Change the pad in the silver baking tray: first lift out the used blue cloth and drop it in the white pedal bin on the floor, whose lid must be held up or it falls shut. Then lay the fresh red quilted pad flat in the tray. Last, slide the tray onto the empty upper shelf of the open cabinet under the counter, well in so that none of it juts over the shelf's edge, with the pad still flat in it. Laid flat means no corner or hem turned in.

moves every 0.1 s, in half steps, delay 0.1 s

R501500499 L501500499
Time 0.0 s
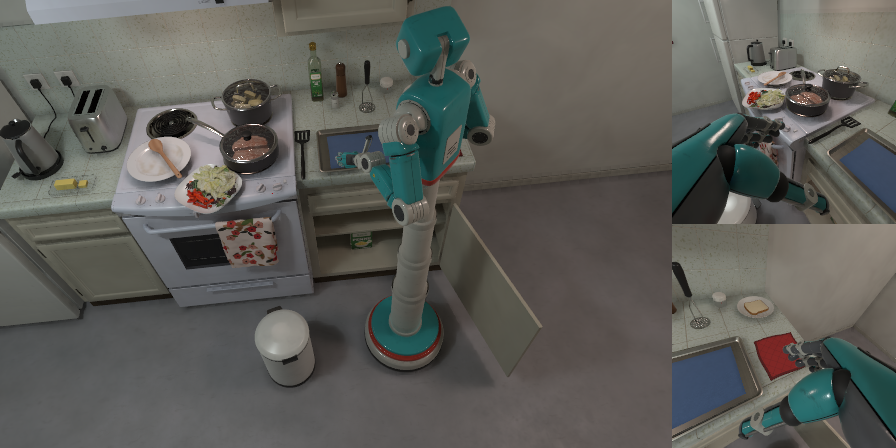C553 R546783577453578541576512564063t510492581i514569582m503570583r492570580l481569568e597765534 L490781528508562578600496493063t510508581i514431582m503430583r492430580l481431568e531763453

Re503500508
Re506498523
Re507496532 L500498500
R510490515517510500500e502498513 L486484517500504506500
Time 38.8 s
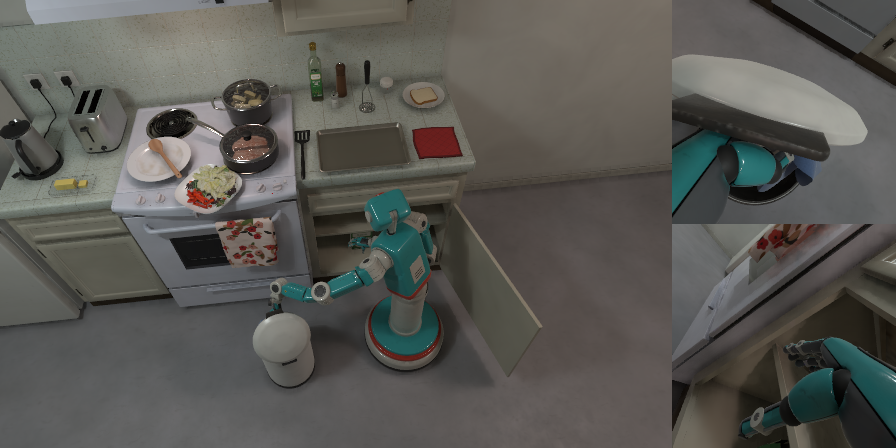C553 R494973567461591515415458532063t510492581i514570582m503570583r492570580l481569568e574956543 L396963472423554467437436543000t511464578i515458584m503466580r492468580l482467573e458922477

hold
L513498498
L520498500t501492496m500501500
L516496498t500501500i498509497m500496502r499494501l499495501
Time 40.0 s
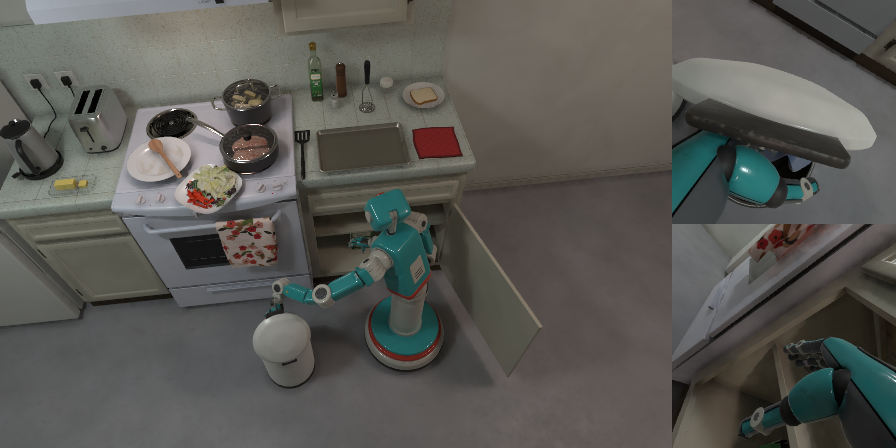C553 R494973567461591515415458532063t510492581i514570582m503570583r492570580l481569568e574956543 L398963472423554467437436543047t510495582i514437582m502440582r492444580l482442572e459922474

Li500505500
Li500506501m500498501
Li500507501m501499501
Li500508501m501500501
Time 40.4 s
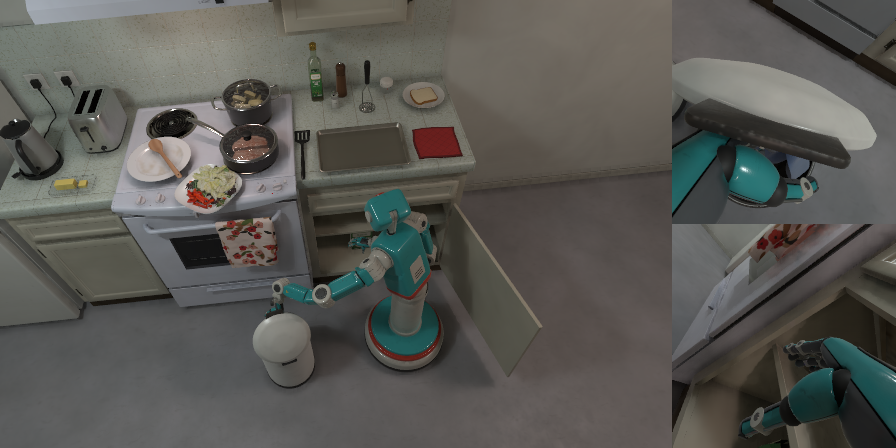C553 R494973567461591515415458532063t510492581i514570582m503570583r492570580l481569568e574956543 L398963472423554467437436543045t510495582i514439582m502440582r492443580l482442572e459922474

Lm501500501
Li499507500
Lm500499501
Li499506500
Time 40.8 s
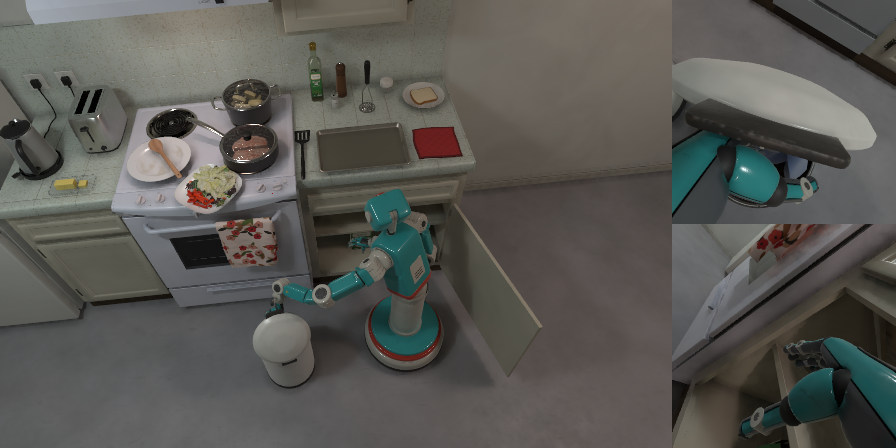C553 R494973567461591515415458532063t510492581i514570582m503570583r492570580l481569568e574956543 L398963472423554467437436543042t510495582i514443583m503444583r492443580l482442572e459922474

hold
hold
Lm500496500
hold
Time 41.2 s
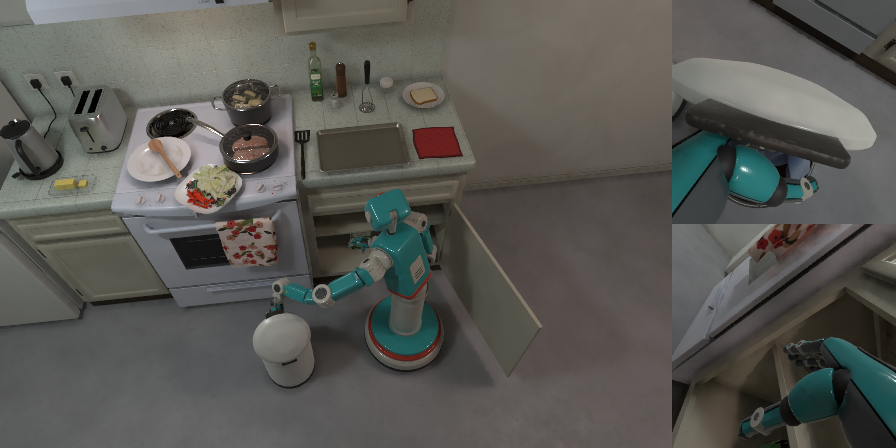C553 R494973567461591515415458532063t510492581i514570582m503570583r492570580l481569568e574956543 L398963472423554467437436543040t510495582i514444583m503445583r492443580l482442572e459922474

hold
hold
Lm501496500
Li499503500
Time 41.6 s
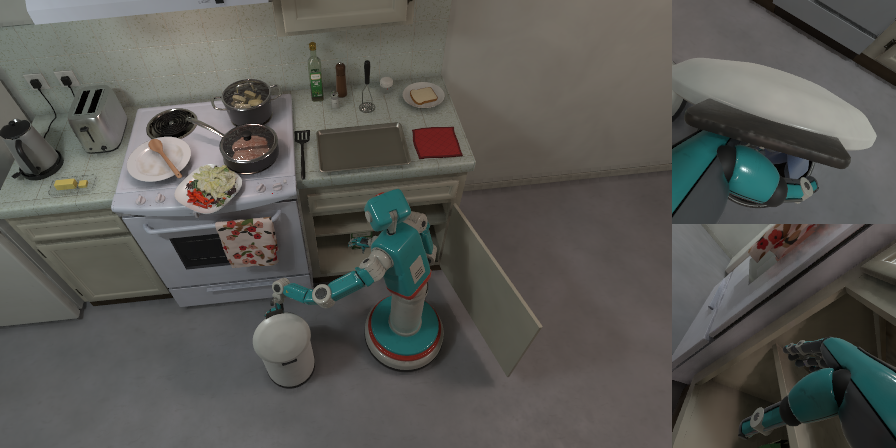C553 R494973567461591515415458532063t510492581i514570582m503570583r492570580l481569568e574956543 L398963472423554467437436543040t510495582i514445583m502444583r492443580l482442572e459922474

hold
Lm500495500
hold
hold
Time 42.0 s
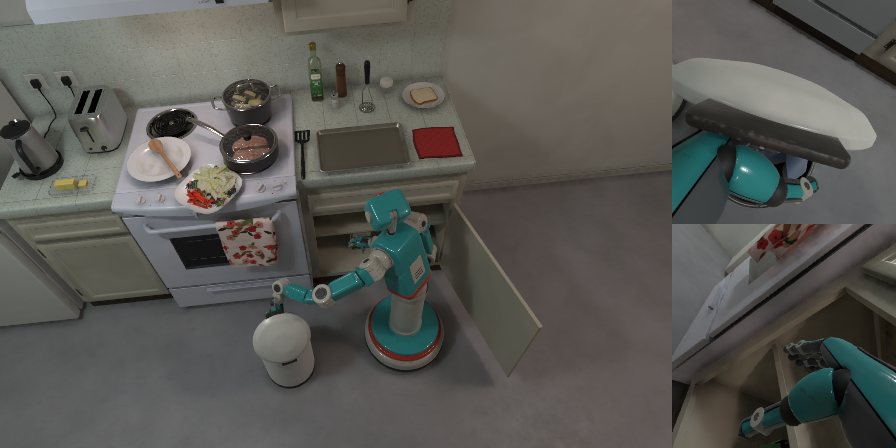C553 R494973567461591515415458532063t510492581i514570582m503570583r492570580l481569568e574956543 L398963472423554467437436543041t510495582i514444583m502444583r492443580l482442572e459922474

Lm501496500
Li500503500
hold
hold
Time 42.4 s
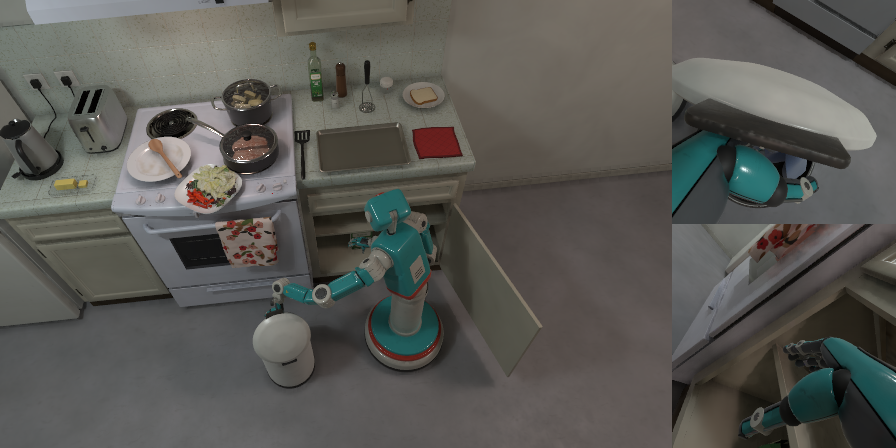C553 R494973567461591515415458532063t510492581i514570582m503570583r492570580l481569568e574956543 L398963472423554467437436543041t510495582i514444583m503443582r492443580l482442572e459922474

hold
hold
hold
Lm500497501
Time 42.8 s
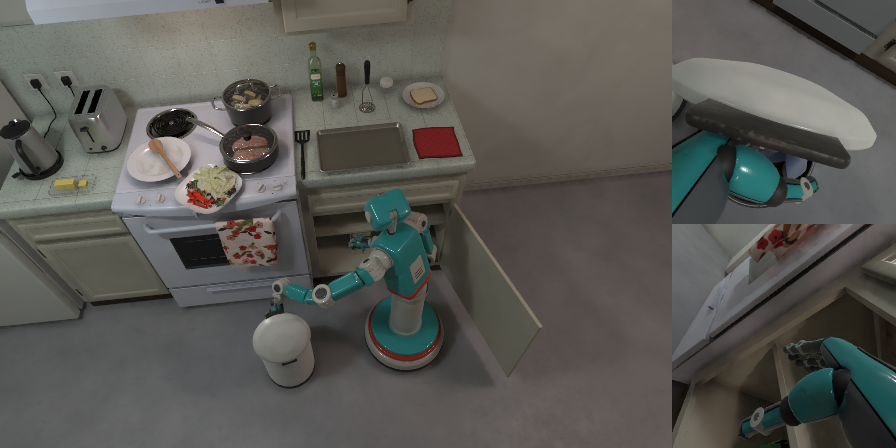C553 R494973567461591515415458532063t510492581i514570582m503570583r492570580l481569568e574956543 L398963472423554467437436543041t510495582i514444583m503443582r492443580l482442572e459922474

hold
hold
hold
hold
hold
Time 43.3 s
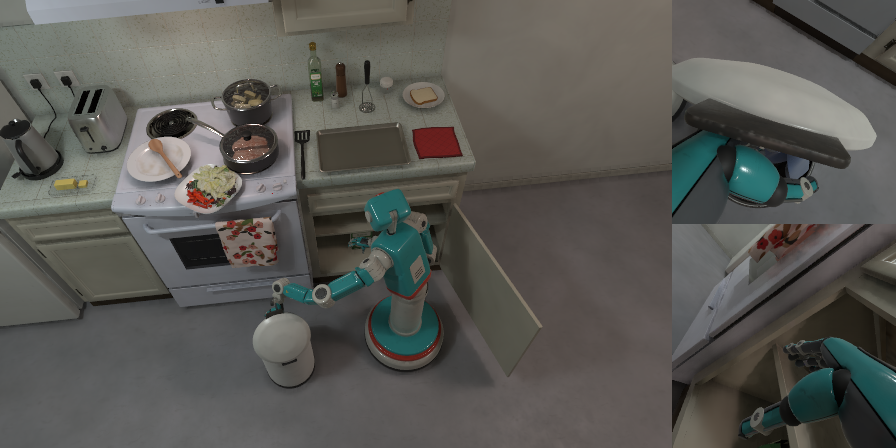C553 R494973567461591515415458532063t510492581i514570582m503570583r492570580l481569568e574956543 L398963472423554467437436543041t510495582i514444583m503443583r492443580l482442572e459922474

L513500504504500487500t500504500i499499500m501493500r500495500l500496499
L523504508508500474500t500506500i499496500m501490499r500494500l500495498
L524506510511500472500t500508500i499492500m501486499r500492500l500493497
L526506508511500472500t500505500l500496498
